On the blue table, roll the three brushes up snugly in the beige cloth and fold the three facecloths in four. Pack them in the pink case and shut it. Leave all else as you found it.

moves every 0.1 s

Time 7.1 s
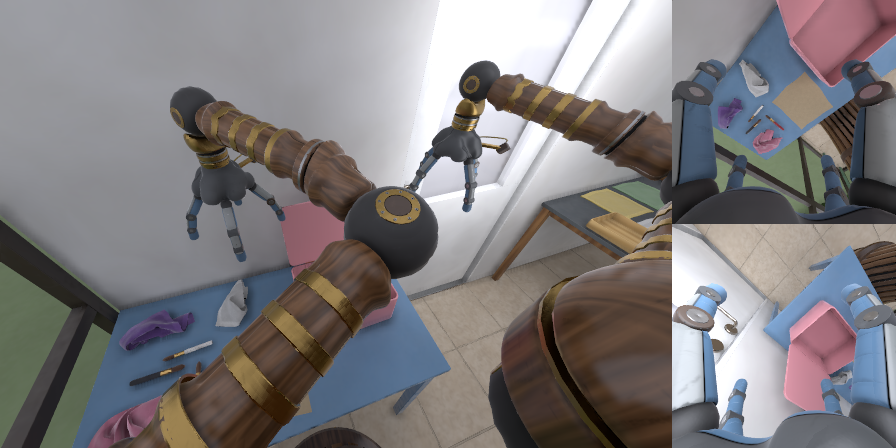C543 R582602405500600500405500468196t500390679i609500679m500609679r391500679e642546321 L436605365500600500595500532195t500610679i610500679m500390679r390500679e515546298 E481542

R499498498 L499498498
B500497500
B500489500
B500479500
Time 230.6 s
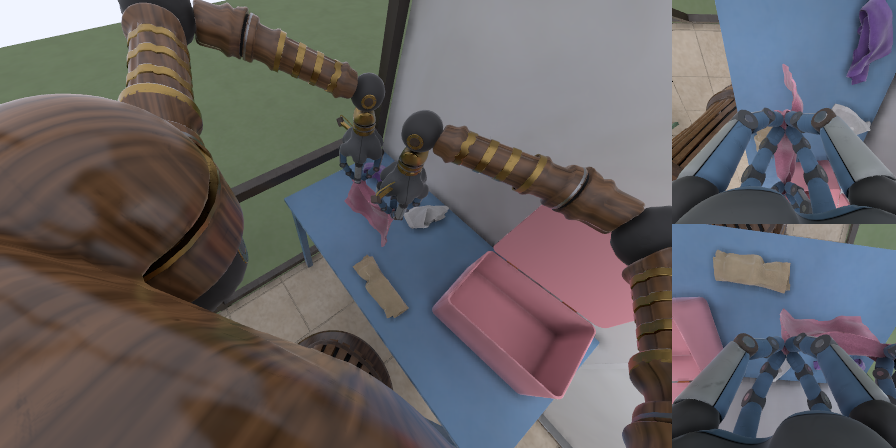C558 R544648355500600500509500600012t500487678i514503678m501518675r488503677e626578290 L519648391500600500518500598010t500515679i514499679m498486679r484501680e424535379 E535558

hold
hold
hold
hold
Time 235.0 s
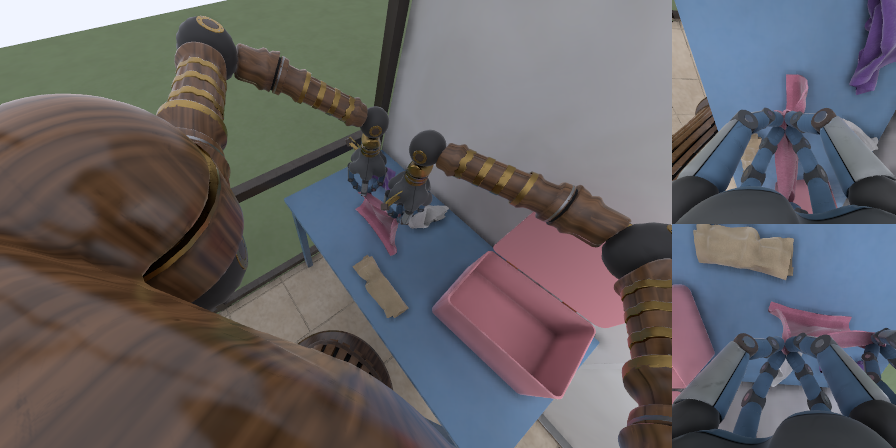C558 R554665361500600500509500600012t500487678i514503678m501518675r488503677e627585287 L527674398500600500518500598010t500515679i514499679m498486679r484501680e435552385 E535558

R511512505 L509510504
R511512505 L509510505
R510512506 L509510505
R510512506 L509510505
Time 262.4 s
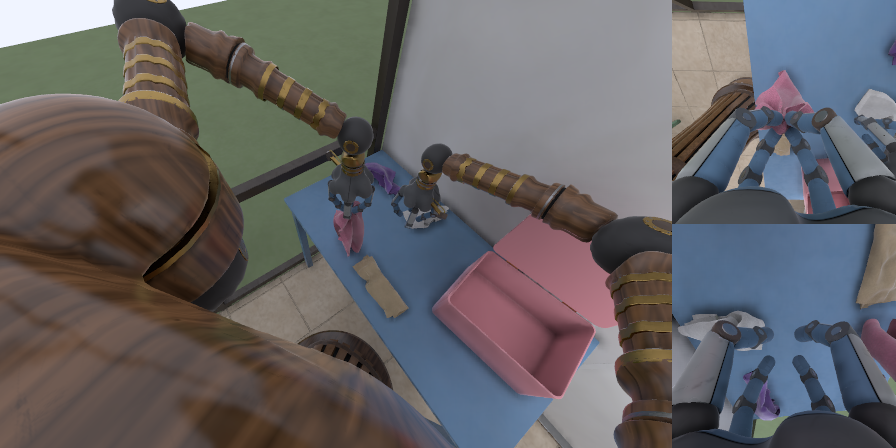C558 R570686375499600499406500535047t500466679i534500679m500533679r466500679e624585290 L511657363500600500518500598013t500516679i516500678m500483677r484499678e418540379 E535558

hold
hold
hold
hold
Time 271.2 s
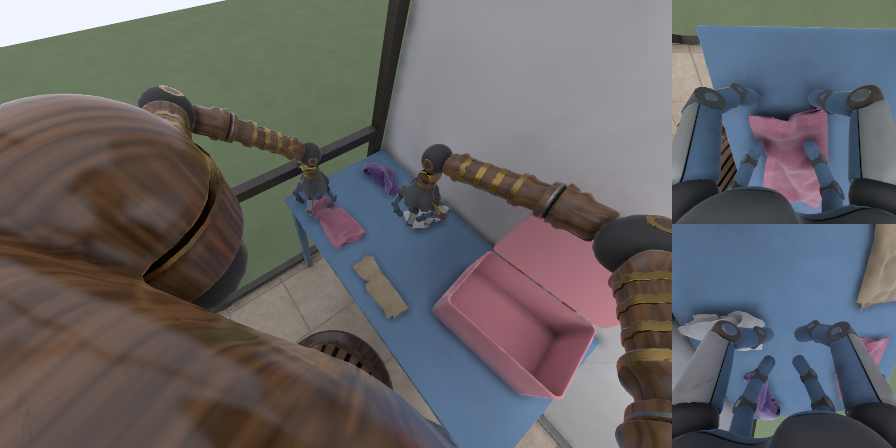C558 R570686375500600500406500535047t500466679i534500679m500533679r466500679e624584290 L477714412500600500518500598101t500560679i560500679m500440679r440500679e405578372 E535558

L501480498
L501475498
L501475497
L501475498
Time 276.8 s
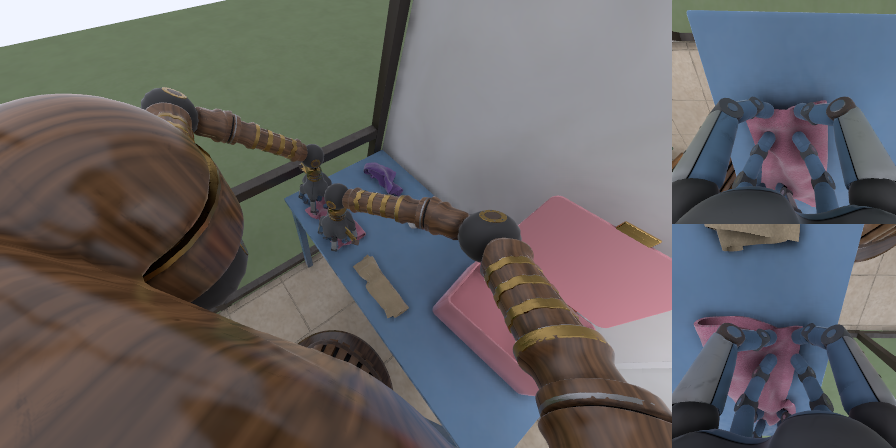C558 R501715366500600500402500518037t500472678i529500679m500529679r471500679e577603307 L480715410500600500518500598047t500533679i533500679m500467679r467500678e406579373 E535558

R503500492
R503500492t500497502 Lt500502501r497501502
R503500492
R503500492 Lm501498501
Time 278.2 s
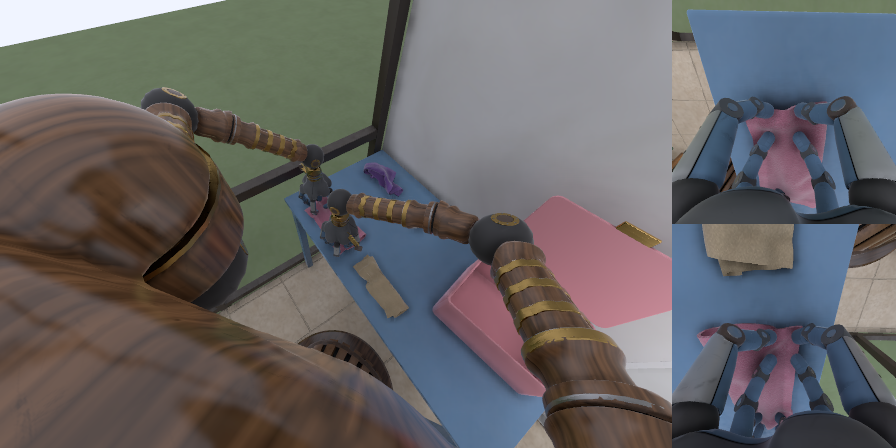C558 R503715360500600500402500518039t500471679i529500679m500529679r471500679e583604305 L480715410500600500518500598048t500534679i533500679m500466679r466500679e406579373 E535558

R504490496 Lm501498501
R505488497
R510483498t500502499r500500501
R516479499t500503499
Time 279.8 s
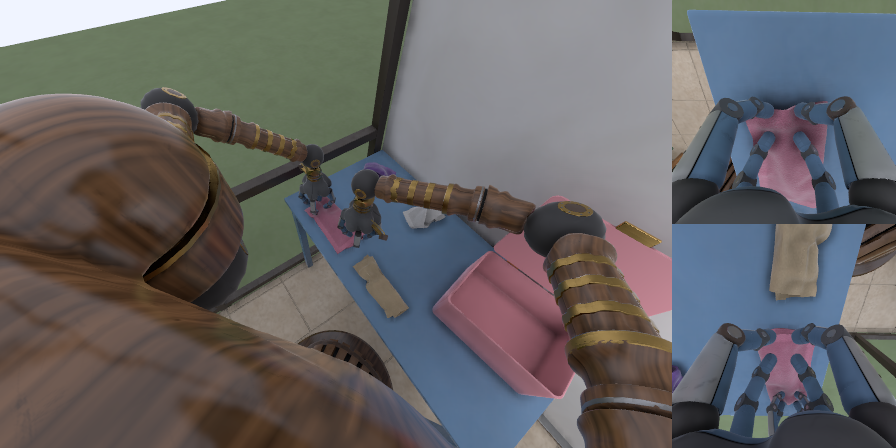C558 R520693359500600500402500518038t500471679i529500679m500529679r471499679e603591302 L480715410500600500518500598048t500534679i533500679m500466679r466500679e406579373 E535558

R504498502500496500500 Lt500495500i495500500m500505500r504500500
R511497506500490500500 L500501498t500494500
R517497509500486500500 L501501497t500494500i495500500m500506500r505500500
R518498509500484500500 Lt500494500i495500500m500506500r505500500
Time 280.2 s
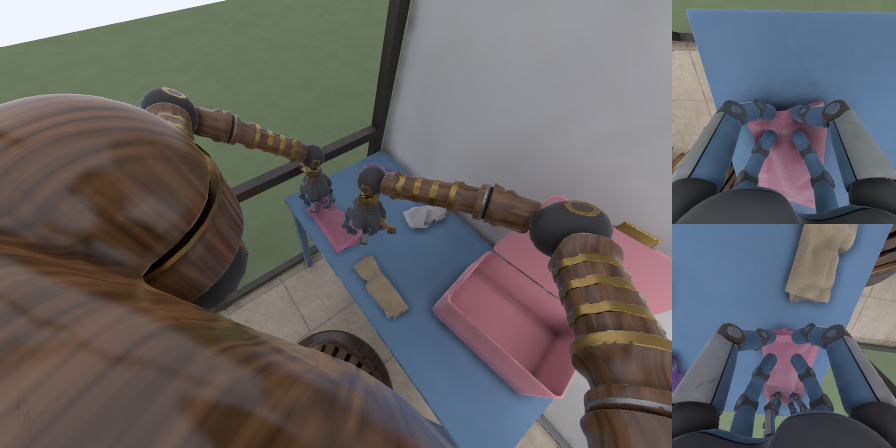C558 R526693362500600500400500502038t500471679i529500679m500529679r472499679e604590302 L480715410500600500518500598037t500527679i529500679m500471679r470501679e406579373 E535558

R517498509500484500500e504495499 L501501497t500494500i495500500m500506500r505500500
R517497509500484500500e503495500 L501501496t500494500i495500500m500506500r505500500
R518496510500484500500e503497499 Lt500494500i494500500m500506500r505499500e505504502
R518497510500485500500e503497499 L500501497t500493500i494500500m499506500r505499500
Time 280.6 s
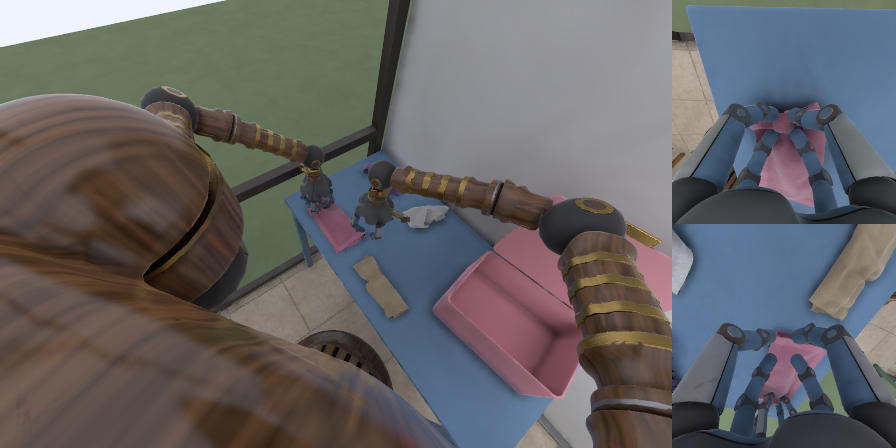C558 R533692367500600499403500477038t500471679i529500679m500529679r472499679e607587301 L480715409500600500518500598026t500521680i524500680m500476680r474501679e406579373 E535558

R517497510501485500500 L501502497t500493499i493500499m499502499r506499500
R517497509501484500500 L501502497t500497499i492500499r506499500
R517497509500484500500 L501502497i492500499r507499499
R517497509500485500500 L501502496t500496498i496500498m500502499r503499498
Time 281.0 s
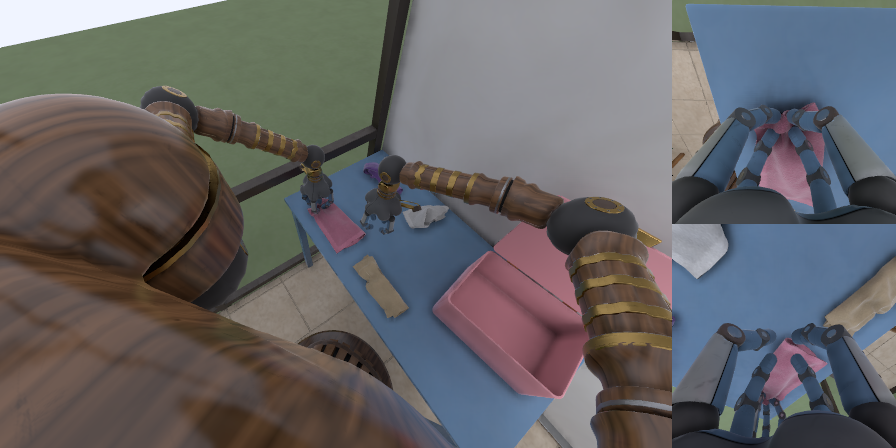C558 R540692371500600500410500457038t500471679i529500679m500529679r472499679e609585301 L480715409500600500518500598024t500519680i520500681m500476679r477501680e406578373 E535558

R518497510500485500500 L501502496t500493497i493500496m500507497r507499496
R518497510500484500500 L501502496t500490495i489501493m500511495r511499494
R518497509501484500500e500497501 Lt500489495i486501493m499513494r512500494
R517497509501485500500 Lt500490495
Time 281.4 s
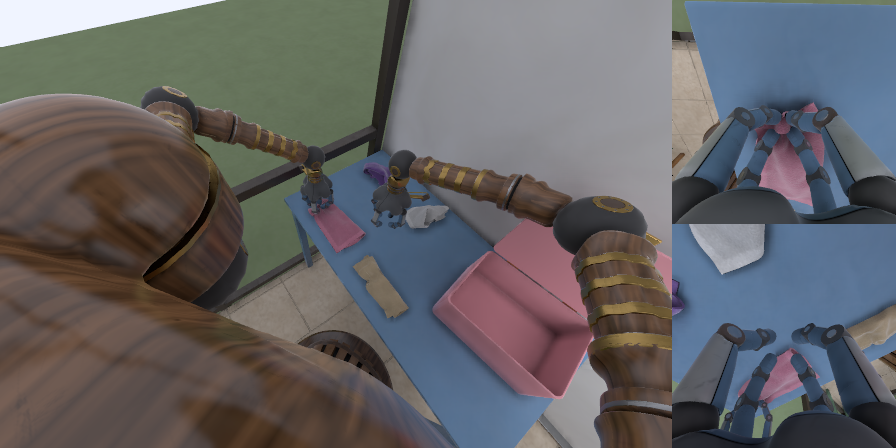C558 R549692376500600500425500434038t500471679i529500679m500529679r472499679e611584300 L481715408500600500518500598019t500517679i518499679m500479678r482501677e406578373 E535558

R517497510500485500500 L501501497
R517498509500484500500
R517497509501484500500
R517497509501485500500
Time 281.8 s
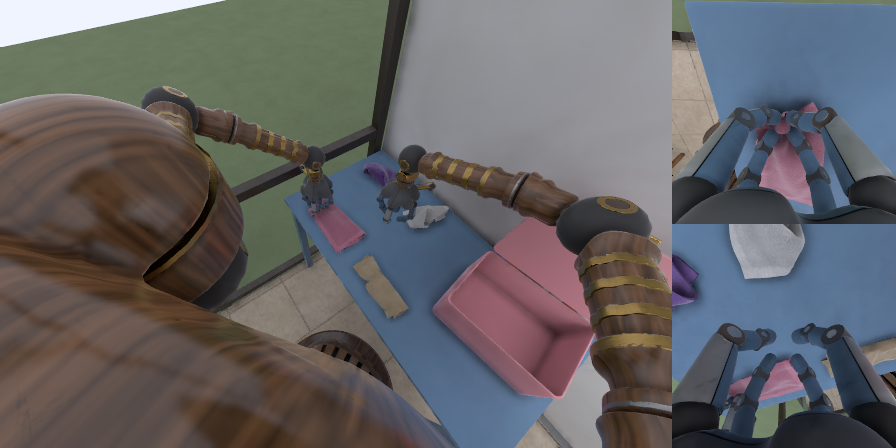C558 R555691380500600500441499419038t500471679i529500679m500529679r472499679e612584299 L481715408500600500518500598018t500517679i518499679m500479678r482501677e406578373 E535558

R513497507500488500500
R506498502
hold
hold
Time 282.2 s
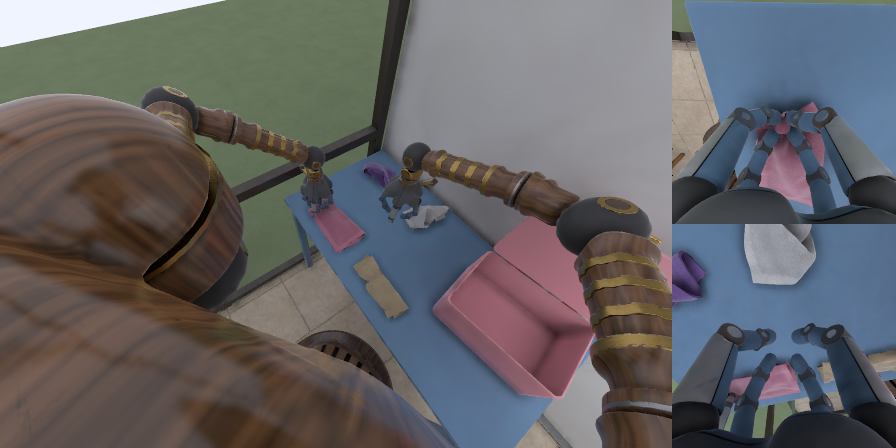C558 R559691383499600499450499414038t500471679i529500679m500529679r472499679e612584299 L481715408500600500518500598018t500517679i518499679m500479678r482501677e406578373 E535558

hold
R501498499 L502491495503500502500
L504481493507500505500
L506477492509500506500
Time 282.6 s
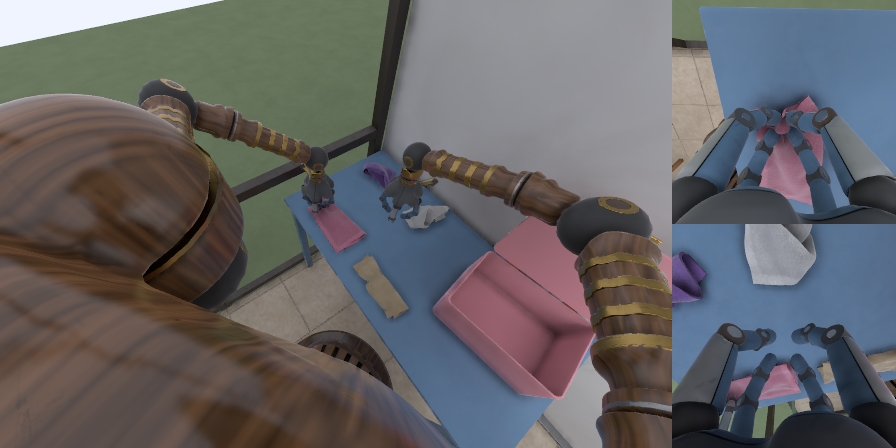C559 R559691382500600499450499414038t500471679i529500679m500529679r472499679e612584299 L482710407496600507518494598017t500516679i518499679m500480678r483501677e407575374 E535558

L507478490509500506500r508499496
L507479489509499507500
L507481488508499507500e519491510
L509482487508500506500
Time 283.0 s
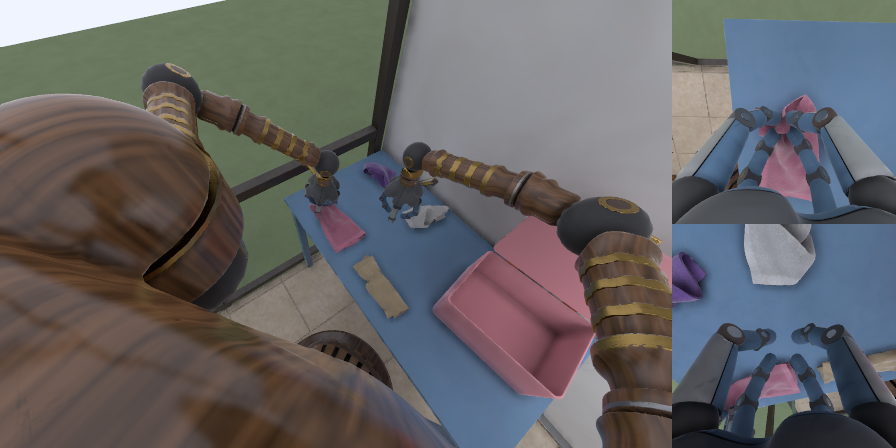C558 R559691383500600499450499414038t500471679i529500679m500529679r472499679e612584299 L484702403486597520519482597017t500516679i518499679m500480678r483501677e411569377 E535558

L510483485509500506500
L510485484509500507500
L511486484509500507500
L512488483509500506500
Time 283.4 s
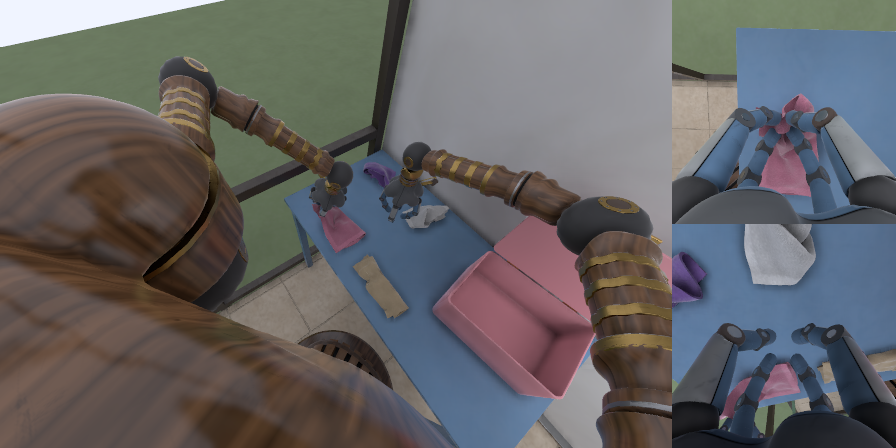C558 R559691383500600499450499414038t500471679i529500679m500529679r472499679e612584299 L488696397478592533521471593017t500516679i517499679m500480678r483502677e420567380 E535558

L512490482508500506500
L512492481508500507500
L513494481509500507500
L513496481509500507500
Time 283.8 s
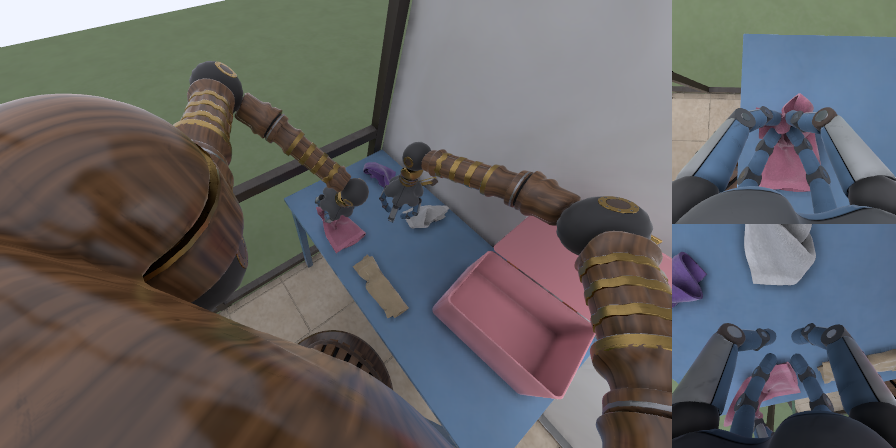C558 R559691383500600499450499414038t500471679i529500679m500529679r472499679e612584299 L493693390469584545524461589016t500516679i517498679m500481677r483502677e432571384 E535558

L513498481509500507500
L513500481509500506500
L512502481509500506500
L511504482509500507500
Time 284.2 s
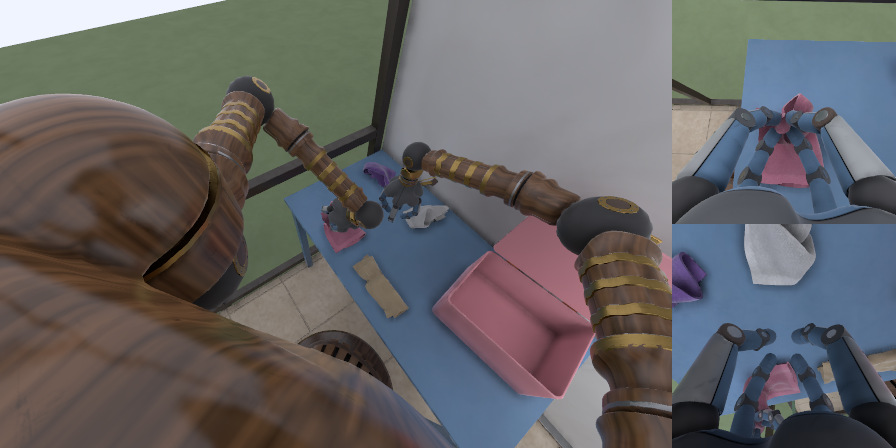C558 R558691383500600499450499414038t500471679i529500679m500529679r472499679e611584299 L498693383463576554527453584016t500516679i517498679m500481677r483502677e448579385 E535558

L511505483509500507500
L510507484508500506500
L509509485506500505500
L508510487504500503500
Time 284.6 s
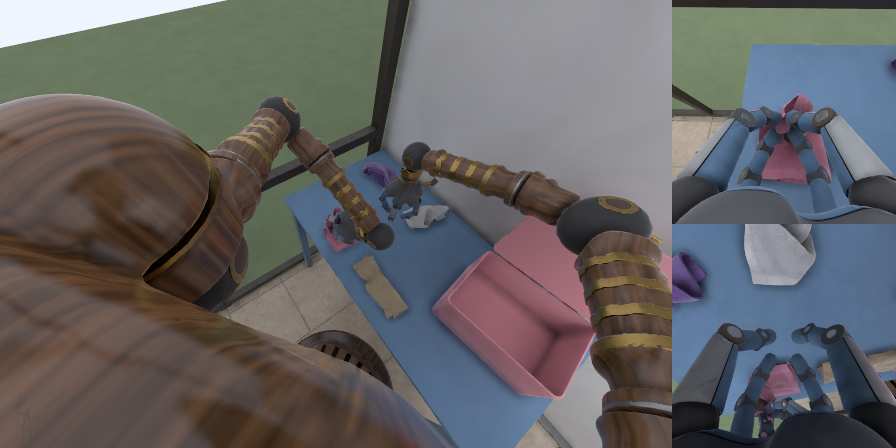C558 R558691383500600499450499414038t500471679i529500679m500529679r472499679e611584299 L501697377457565562532447578016t500516679i517498679m500481677r483502677e463589383 E535558

L508510488
L506511490
L505512492
L504513493
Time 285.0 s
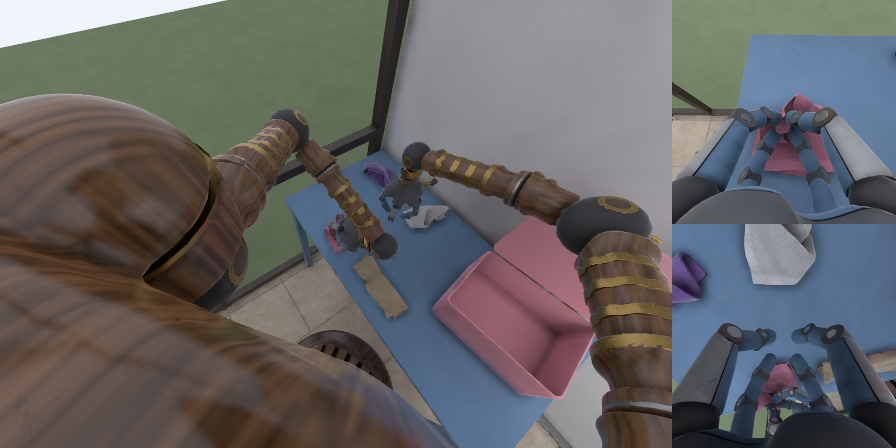C558 R558691383500600499450499414038t500471679i529500679m500529679r472499679e611584300 L504702373456564563532446577016t500516679i517498679m500481677r483502677e468596381 E535558

L504511494
L502506496
L501501498
hold
L500498499
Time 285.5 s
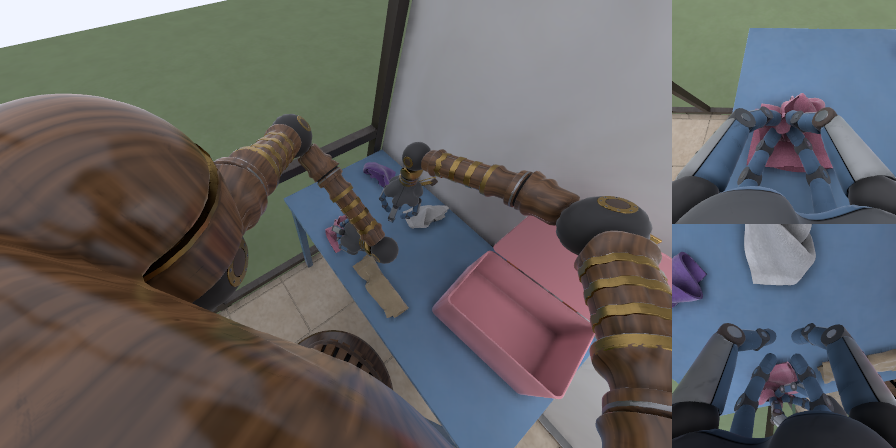C558 R558691383500600499450499414038t500471679i529500679m500529679r472499679e611584300 L505706372456564563532446577016t500516679i517498679m500481677r483502677e470599379 E535558

Li489502494
L501499498t500497497i496502496m500503498r502498498
L502500497t500509499i507502498m500493500r491498500
L502501496t500516500i515502500m500486502r484498502
L501501496t500516501i515501501m500486502r484498503
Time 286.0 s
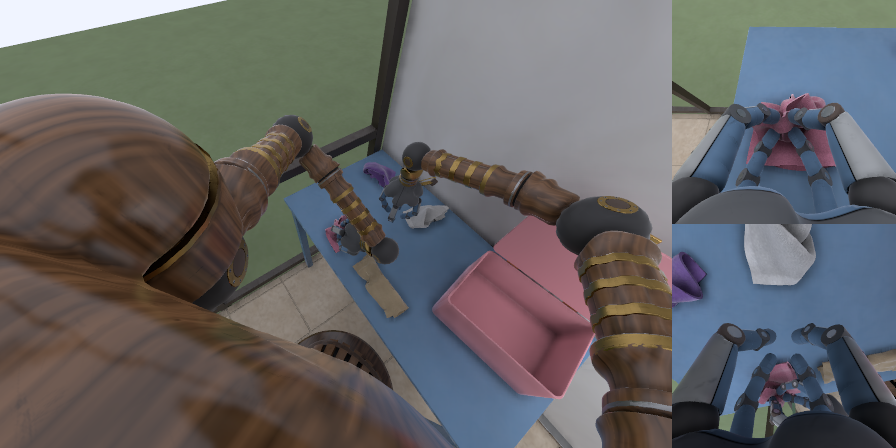C558 R558691383500600499450499414038t500471679i529500679m500529679r472499679e611584300 L506706372456564563532446577025t500522678i521499677m500477677r479501676e471599379 E535558

L501500497i511500501m500490501r486499502
L502500497t500503499i504500500m500496500r490499501
L502501496t500500499i501500500m500499500r493499501
L502501496t500499500
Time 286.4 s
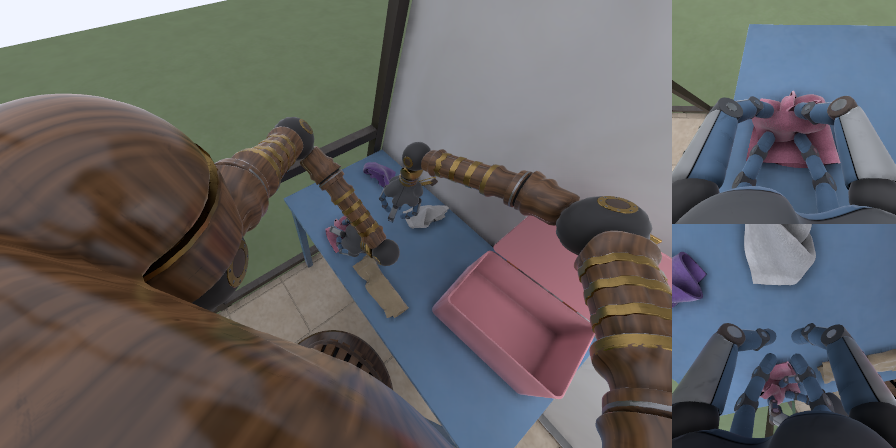C558 R558691383500600499450499414038t500471679i529500679m500529679r472499679e611584300 L506708370456564563532446577049t500534678i534500679m500466679r463500679e471601378 E535558

Lt500498500i497500499m500503499r503500499
Lt500495498i493500497m500507497r509500497
Lt500494497i490500496m500510496r512500496
Li494500498m500506498r508500498
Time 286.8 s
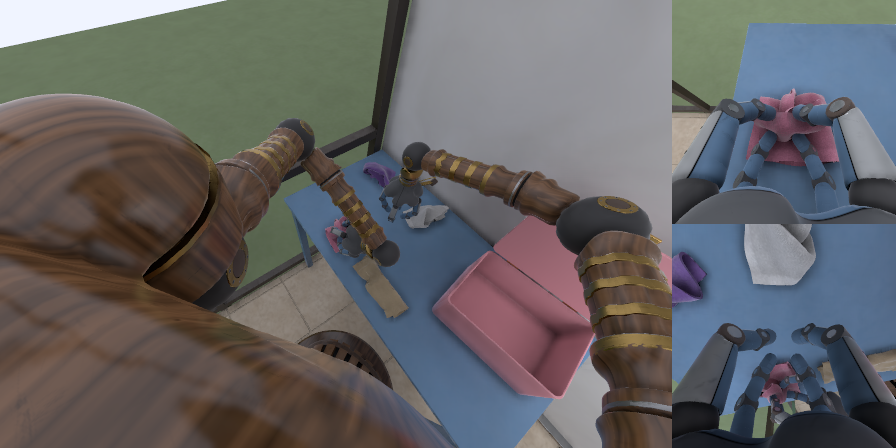C558 R558691383500600499450499414038t500471679i529500679m500529679r472499679e611584300 L507708370456564563532446577038t500529677i528500676m500472676r469500677e472601378 E535558

Lt500499500i499500500m500502500r502500500
Lt500501501i502500501m500498501r499500501
Li503500501m500497501r498500501
Lt500501501i503500501m500497501r497500501
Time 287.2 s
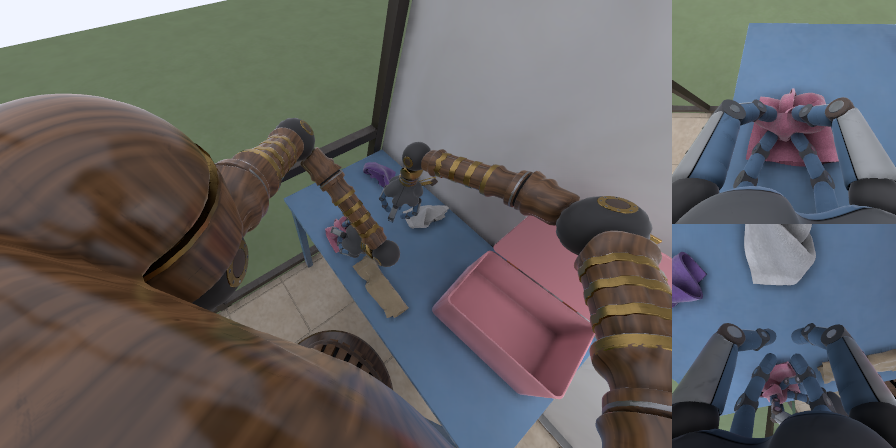C558 R558691383500600499450499414038t500471679i529500679m500529679r472499679e611584300 L507708370456564563532446577038t500529677i528500676m500472677r470500677e472601378 E535558

Lt500502501i503500502m500497502
Lr497500501
Li502500501m500498501
hold
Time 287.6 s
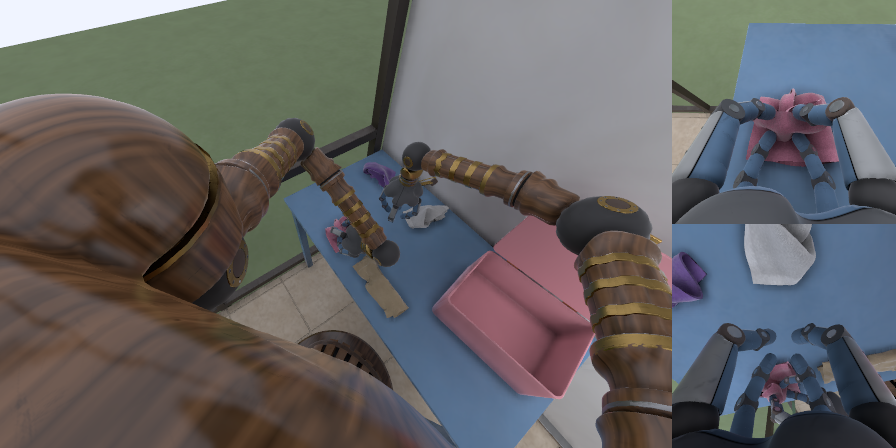C558 R558691383500600499450499414038t500471679i529500679m500529679r472499679e611584300 L507708370456564563532446577042t500531678i531500678m500469678r468500678e472601378 E535558

L501498497
L504496493
L508495488
L509494486
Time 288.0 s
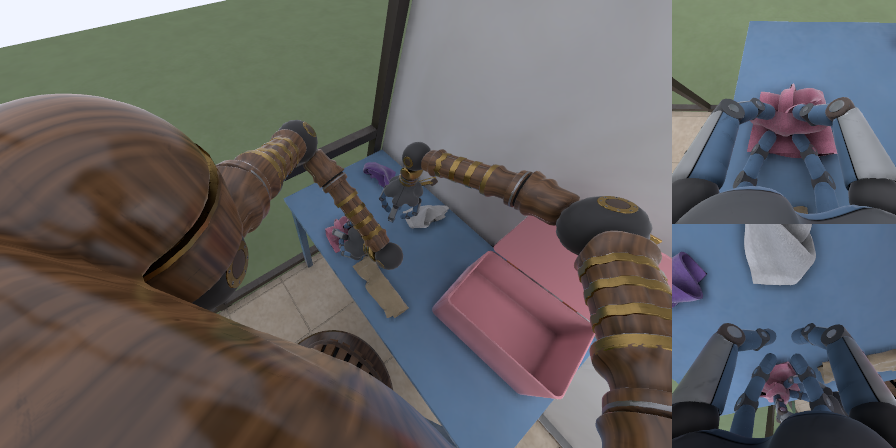C558 R558691383500600499450499414038t500471679i529500679m500529679r472499679e611584299 L509707367457564563532446578043t500531678i531500678m500469678r467500678e473602378 E535558

L509493486i501500500m500499500
L508494487t500501501r499500501
L508494487499500500500
L507490489497500498500t500502501i502500501m500498501
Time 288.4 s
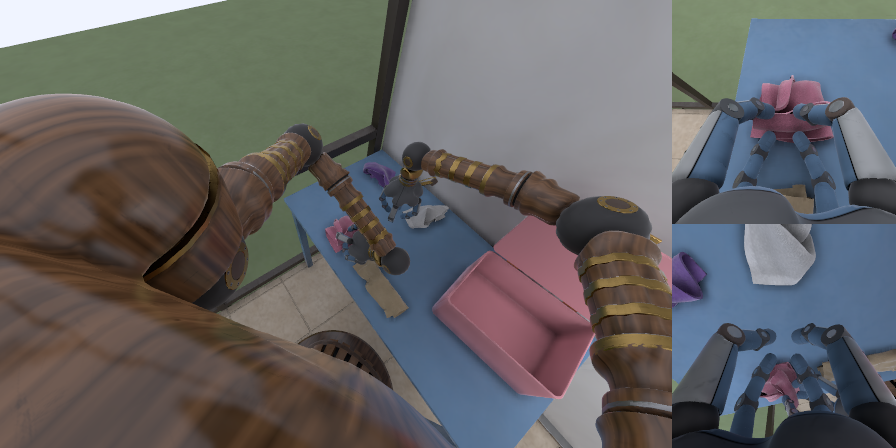C558 R558691383500600499450499414038t500471679i529500679m500529679r472499679e611584300 L512705362457565563532446578044t500532679i532500678m500468678r466500679e477604376 E535558

L506487491494500496500t500502500
L504485493492500494500
L503483494491500493500
L502483495490500493500
